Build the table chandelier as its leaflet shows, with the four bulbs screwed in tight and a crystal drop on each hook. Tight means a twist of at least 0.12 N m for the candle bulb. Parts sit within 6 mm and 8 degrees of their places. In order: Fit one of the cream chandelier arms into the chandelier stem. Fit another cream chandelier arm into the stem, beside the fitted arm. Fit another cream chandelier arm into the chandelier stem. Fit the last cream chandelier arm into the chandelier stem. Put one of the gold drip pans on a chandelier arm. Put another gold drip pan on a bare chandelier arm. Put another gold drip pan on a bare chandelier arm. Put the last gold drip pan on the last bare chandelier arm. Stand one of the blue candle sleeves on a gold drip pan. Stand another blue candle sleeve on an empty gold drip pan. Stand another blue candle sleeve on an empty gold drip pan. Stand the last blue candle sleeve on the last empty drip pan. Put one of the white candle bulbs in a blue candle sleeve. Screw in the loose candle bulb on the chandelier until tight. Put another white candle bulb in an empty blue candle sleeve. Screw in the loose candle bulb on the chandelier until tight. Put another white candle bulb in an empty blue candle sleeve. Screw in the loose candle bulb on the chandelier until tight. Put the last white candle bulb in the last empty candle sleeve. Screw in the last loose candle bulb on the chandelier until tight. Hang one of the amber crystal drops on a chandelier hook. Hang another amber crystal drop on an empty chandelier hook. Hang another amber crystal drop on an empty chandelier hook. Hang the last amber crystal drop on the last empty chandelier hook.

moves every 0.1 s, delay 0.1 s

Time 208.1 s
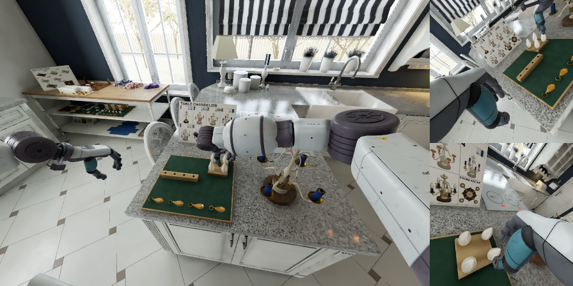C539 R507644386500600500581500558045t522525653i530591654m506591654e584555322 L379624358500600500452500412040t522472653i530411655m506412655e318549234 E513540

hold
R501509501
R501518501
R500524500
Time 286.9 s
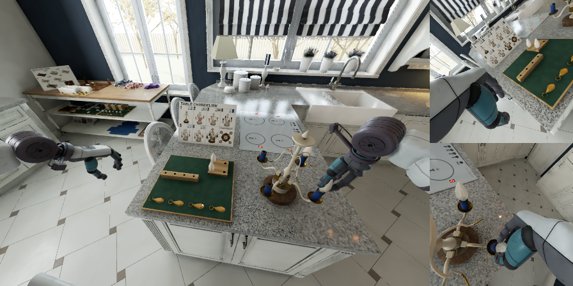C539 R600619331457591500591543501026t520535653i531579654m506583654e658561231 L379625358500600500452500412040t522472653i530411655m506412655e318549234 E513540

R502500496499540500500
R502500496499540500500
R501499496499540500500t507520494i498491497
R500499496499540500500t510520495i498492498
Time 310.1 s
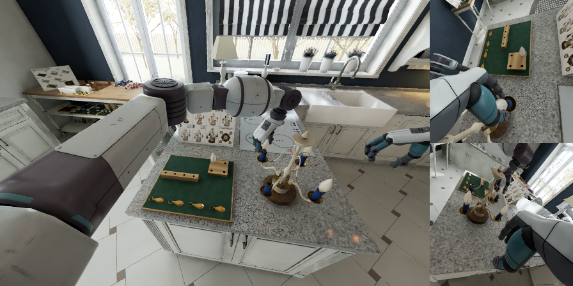C539 R663605349500600500419500559046t521525653i530591654m506592654e658559230 L559617389538591519580458543031t522467653i530415655m505416654e459544354 E513540

Lt500503500i500497500m500497500
Lt500507500i500494500m501494500
Lm501494500
Lt500504500i500498500m500497500
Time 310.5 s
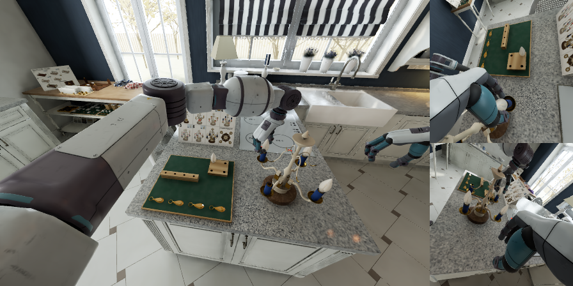C539 R663605349500600500419500559046t521525653i530591654m506592654e658559229 L559617389538591519580458543040t521471653i530411655m506412654e459544354 E513540

Lt500501500
Lm500501500
L500500499500495500500
L501500498500474501500
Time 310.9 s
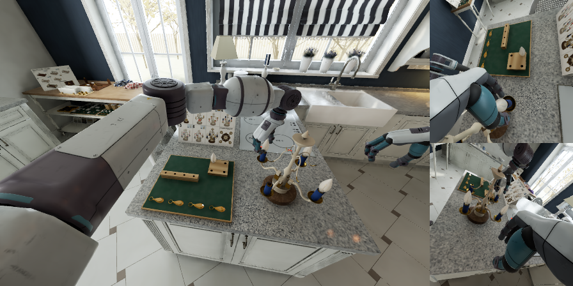C539 R663605349500600500419500559046t521525653i530591654m506592654e659559229 L559617389537591520579458544043t521474653i530410655m506411654e459545354 E513540

L502500497500453501500e506505500
L503500496500441501500
L503501496500438500500e502505500
L504500497500438500500e500503499
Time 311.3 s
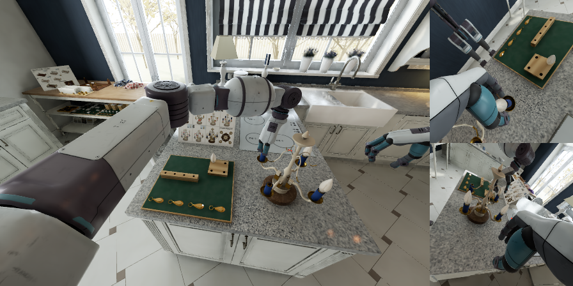C539 R663605348500600500419500559046t521525653i530591654m506592654e658559229 L559617388513591540529458586043t521474653i530410655m506411654e460547354 E513540

L504499498500438500500e498501500
L504501498500439500500e495502501
L505501500500440500500e492500502
L505499502500441499500e490496501
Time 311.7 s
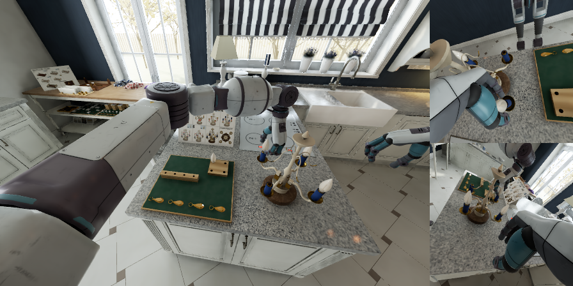C539 R663605348500600500419500559046t521525653i530591654m506592654e659559229 L559616388477590537454457577043t521474653i530410655m506411654e460547354 E513540

L504500502500442499500e488494501
L502500503500444499500e487492502
L501501504500445499500
L501501504501446499500
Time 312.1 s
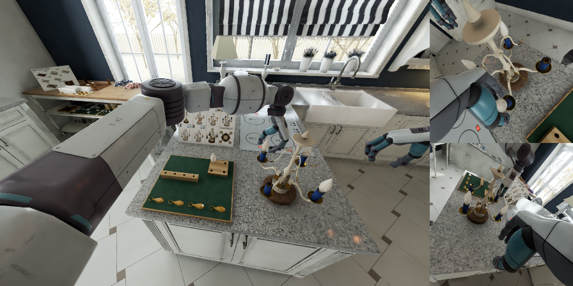C539 R663605348500600500419500559046t521525653i530591654m506592654e659559229 L560617387457590505410457512043t521474653i530410655m506411654e456544355 E513540

L501499505501447500500e489486501
L500500504501448500500e491483500
L500500504501448500500e492483500
L499500504501448500500e493485500
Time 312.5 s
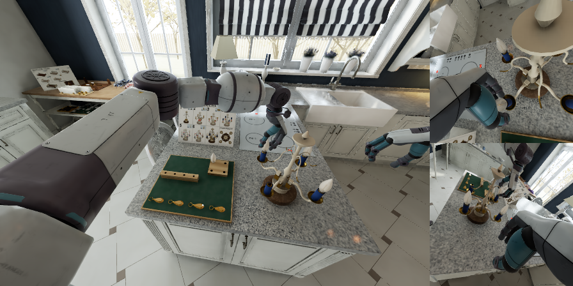C539 R663605348500600500419500559046t521525653i530591654m506592654e658559229 L561617388465590475426457449043t521474653i530410655m506411654e453538355 E513540

L498501504501447500500e495486499
L498500504501446500500e497485499
L497499503501446500500e499486498
L496501502501446500500
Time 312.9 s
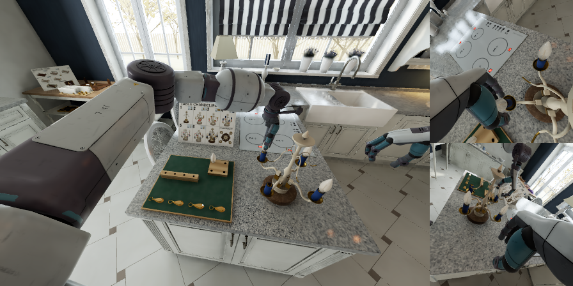C539 R663605348500600500419500559046t521525653i530591654m506592654e659559229 L561617389488590459473457414043t521474653i530410655m506411654e452533355 E513540

L496499501501446501500e504489498
L496500501500445501500e508489498
L496500500500444501500e510492498
L496500499500442501500e511495498
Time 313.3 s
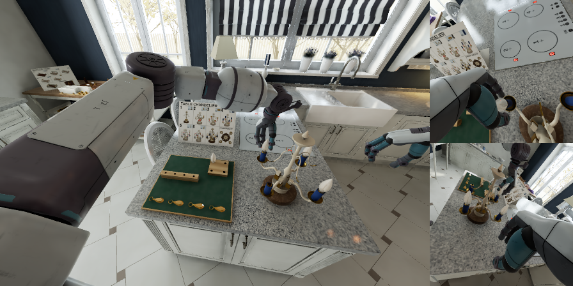C539 R663605349500600500419500559046t521525653i530591654m506592654e659559229 L561617389520590462541457420043t521474653i530410655m506411654e453529354 E513540

L496500498500441501500e513497498
L497500496499441502500e514499499
L497500496499441502500e515501499
L499500496499455502500e512502499
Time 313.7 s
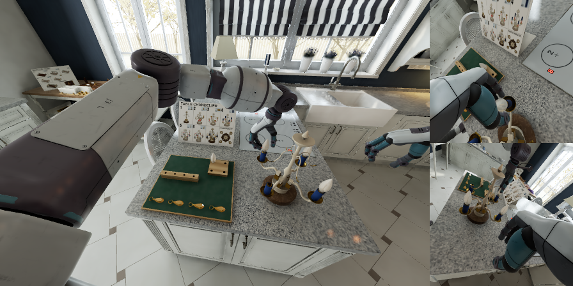C539 R663605348500600500419500559046t521525653i530591654m506592654e659559229 L560617389542590493589457485043t521474653i530410655m506411654e457529353 E513540

L500499499500477501500
hold
hold
hold
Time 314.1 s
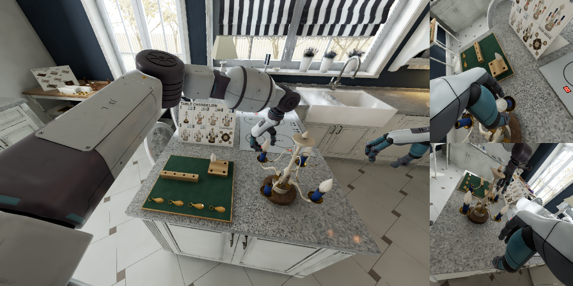C539 R663605348500600500419500559046t521525653i530591654m506592654e659559229 L560617389542591498590458495043t521474653i530410655m506411654e459529353 E513540

Lt500498500i500504500m500502500
Lt500494500i500506500m500505500
Lt500491500i500507500
Lt500495500i500507500m500505500
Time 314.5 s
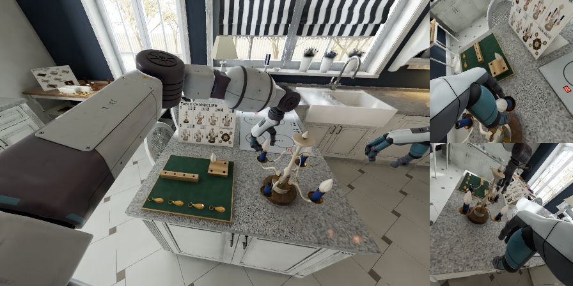C539 R663605348500600500419500559046t521525653i530591654m506592654e658559229 L560617389542591497590458495031t521467653i530416655m506415654e459529353 E513540

Lt500496500i500501499m500505500
Lt500501500m500505500
Lt501490498i499509498m500502499
Lt502482495i499514497m500503498
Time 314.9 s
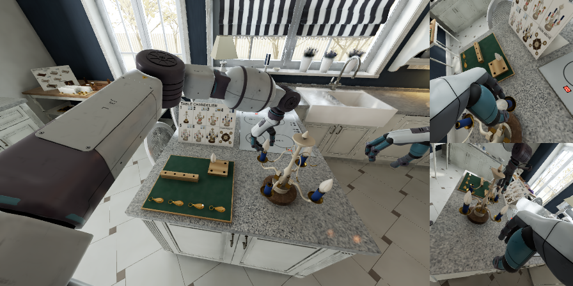C539 R663605348500600500419500559046t521525653i530591654m506592654e659559229 L560617389542591497590458494029t521467653i530417654m506418655e459529353 E513540

L501500500500505500500t502480495i499514497m500504498
L502500501500526500500t502481495i500514496m500505498
L503500503500547499500e491499501
L503501503499558499500t501481495i500515496m500506498
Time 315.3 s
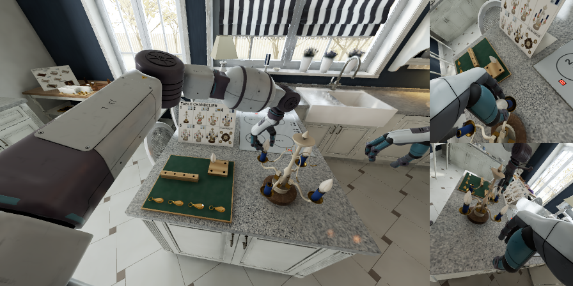C539 R663605348500600500419500559046t521525653i530591654m506592654e658559229 L560617390539591484584458466026t522465653i530418655m506418654e457529353 E513540

L504500502500559499500t501478493i499517495m500507497e488500501
L504501501500559499500t502475492i499518495m501508497e488502502
L505500500500558499500t502477493i499517495e489503502
L505501499500557498500m501507497e489507502
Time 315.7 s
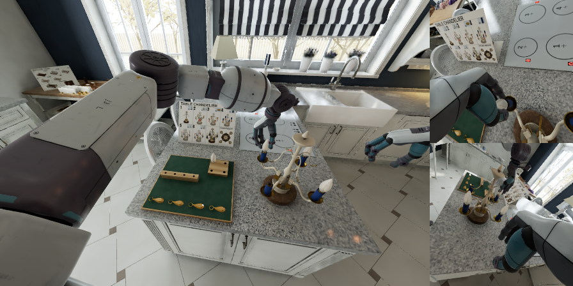C539 R663605348500600500419500559046t521525653i530591654m506592654e659559229 L561617389510591459524458413026t522465653i531419655m506418654e454529354 E513540

L505500498500556498500e491509502
L504500497499555498500t501479493i499516495e493511501
L503501496499555499500e495514502
L503501496499554499500e497514502
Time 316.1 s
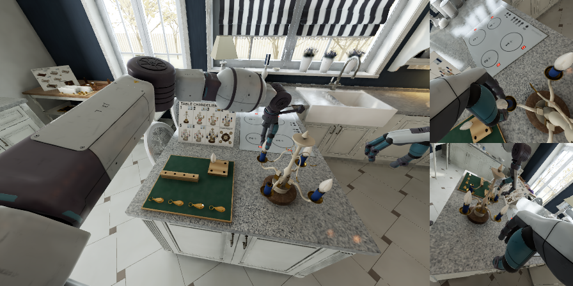C539 R663605349500600500419500559046t521525653i530591654m506592654e659559229 L561617389482591462464458417026t522465653i531419655m506418654e452533355 E513540

L502501496499554499500e499515502
L502500496499553499500t502476493i498517495e501516501
L501500496499552499500e503516500
L499501496499552499500e506515500
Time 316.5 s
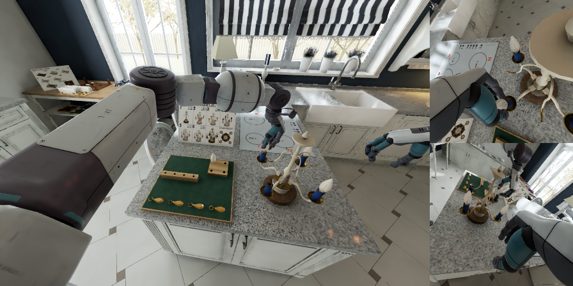C539 R663605348500600500419500559046t521525653i530591654m506592654e658559229 L561617388461591484417458464026t521465653i530419655m506418654e452539355 E513540

L498500496499552500500
L498501496499553501500e509525499
L497501497499554501500t502478493e511526499
L496501498499555501500
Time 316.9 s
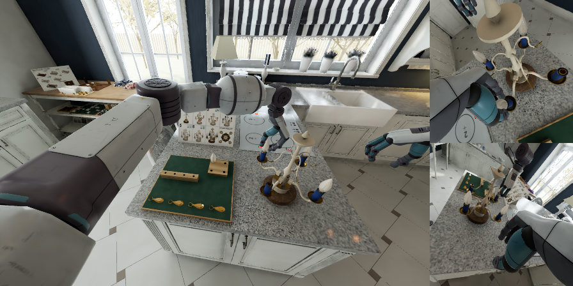C539 R663605348500600500419500559046t521525653i530591654m506592654e658559229 L560617387461591514414459530026t521465653i530419655m506418654e455548355 E513540

L495500498500557501500t502479494i500516496m501507498
L495500499500558501500e513503498
L494500500500559502500e513499498
L494500501501560502500t501480494i499514496m500506498e511497498
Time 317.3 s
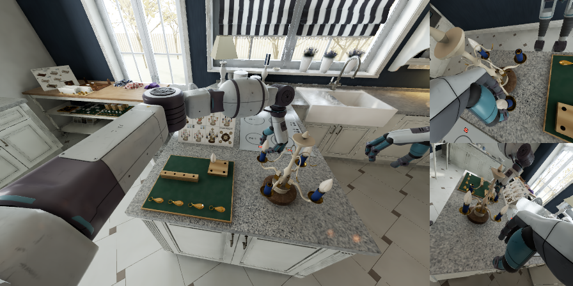C539 R663605348500600500419500559046t521525653i530591654m506592654e658559229 L559617388489591539472459587026t522465653i531419655m506418654e458550354 E513540

L494501502501561501500t501481495e508496498
L495501503501561501500t500482495i499513496e506489499
L495501504502561501500t500483495e504486500
L496501504502560501500t501483495e501488501
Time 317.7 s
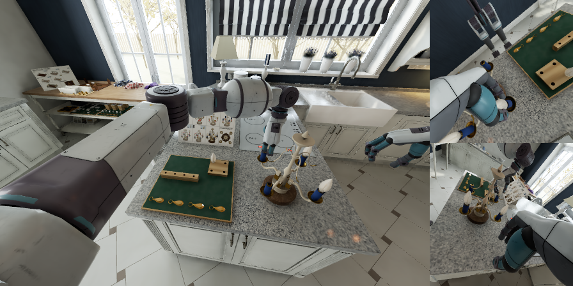C539 R663605349500600500419500559046t521525653i530591654m506592654e659559229 L559617389520591537538458582026t521465653i530419655m505418654e460548354 E513540

L497500505502559501500i499512497m501505499e498491501
L499500504501547501500t501482495e498493501
L499500503501525501500
L500501501t501484496i500511497m501504499
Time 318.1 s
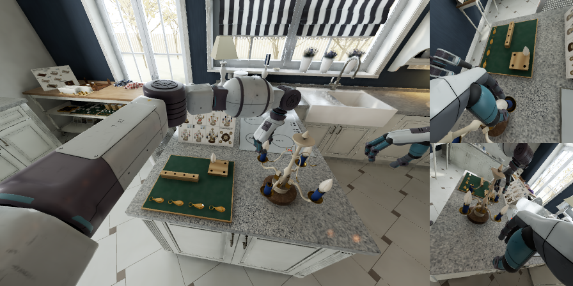C539 R663605348500600500419500559046t521525653i530591654m506592654e659559229 L559617389537591519580458543026t521465653i530419655m506418654e459545354 E513540

Lt500488497i500509498m501503499
hold
Lt500491498i499507498
Lt500497499i500502499m500501499
Lt501500500i500499500m499500500
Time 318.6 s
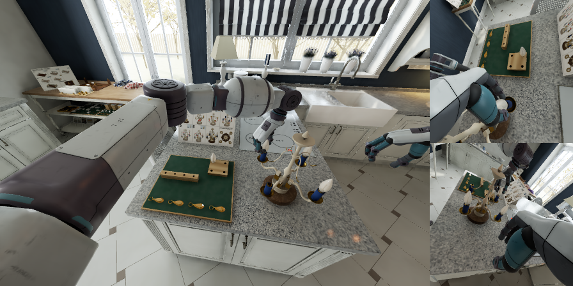C539 R663605348500600500419500559046t521525653i530591654m506592654e659559229 L559617389537591520580458543028t521466653i531419655m506418654e459545354 E513540

Lt500501500m500499500
Li500499500m500499500
Lt500501500i500499500m500498500
Lt500503500i500497500m500496500
Lt500506500i499492500m500492501
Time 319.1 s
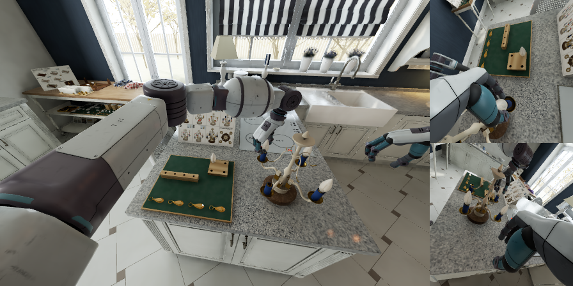C539 R663605348500600500419500559046t521525653i530591654m506592654e659559229 L559617389537591520580458543034t522469653i531415655m506414654e459545354 E513540

Li499492499m500494500
Li499496499m500498500
hold
Li500501500
L500500500500496500500
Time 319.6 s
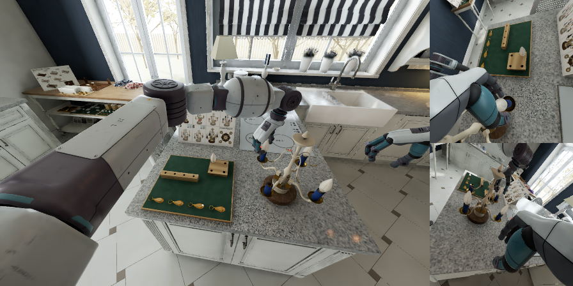C539 R663605348500600500419500559046t521525653i530591654m506592654e659559229 L559617389537591520580458543043t521473653i530410654m506411654e459545354 E513540

L501500498500477500500
L502500496500455500500e504505499
L502500496500442500500e505505499
L503500497500439500500e503505499
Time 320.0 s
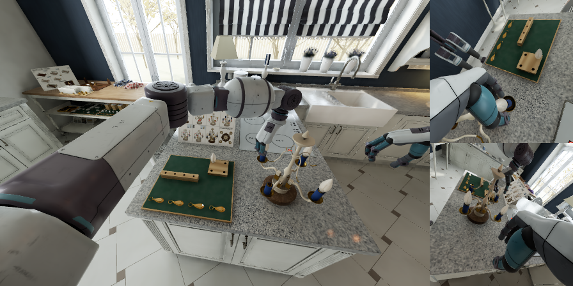C539 R663605349500600500419500559046t521525653i530591654m506592654e658559229 L559617389518590538539457581043t522474653i530410654m506411654e460547354 E513540

L504500497499438500500
L504501498499437500500e499504501
L505500499500438500500e496500501
L505500501500440500500e493498501
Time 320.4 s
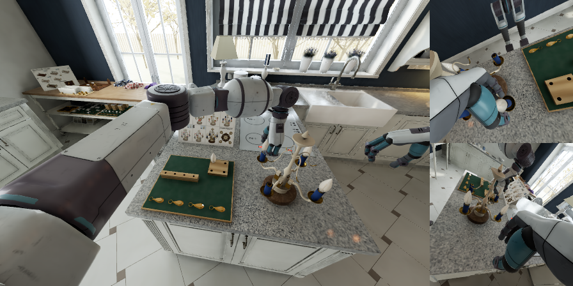C539 R663605349500600500419500559046t521525653i530591654m506592654e658559229 L559617388482590539463457583043t522474653i530410654m506411654e460548354 E513540

L505500501500441499500e490497502
L503500502500442499500e488496502
L503500503500444500500
L502499504501445499500e488491502
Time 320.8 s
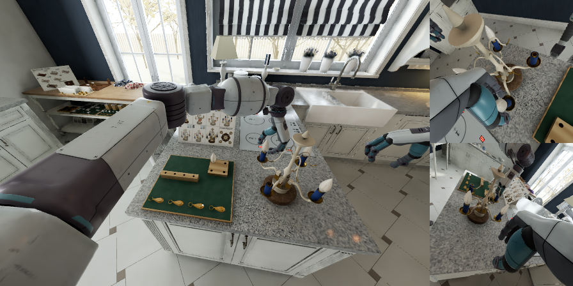C539 R663605349500600500419500559046t521525653i530591654m506592654e659559229 L560617388459590513415457531043t522474653i530410654m506411654e457546355 E513540

L502501503501446499500e487489502
L501501504501447499500
L501500505501448500500e490487501
L500501505501448500500e492485501
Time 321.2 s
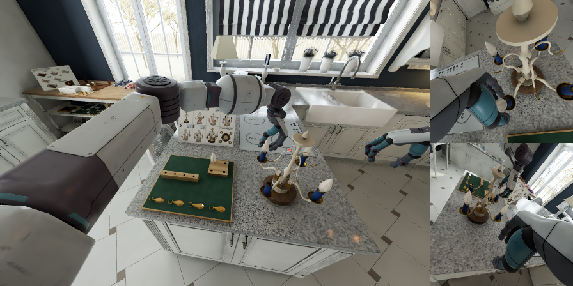C539 R663605349500600500419500559046t521525653i530591654m506592654e659559229 L561617388459590486414457472043t522474653i530410654m506411654e453542355 E513540

L499500504501448500500e493485500
L498499504501447499500e494486500
L498499503501447500500e496486499
L497501503500446500500
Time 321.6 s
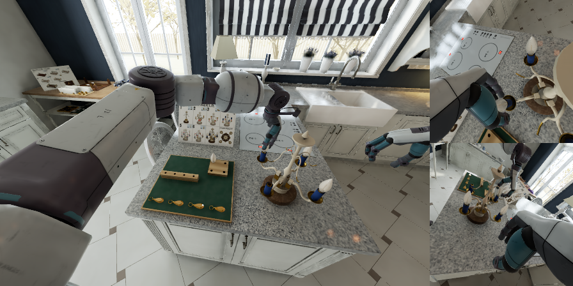C539 R663605348500600500419500559046t521525653i530591654m506592654e659559229 L561617388483590461463457417043t522474653i530410654m506411654e451536355 E513540

L497501502500446500500e502489499
L496499503501445501500
L496499501501445501500e508489498
L496501499500444501500e509494499
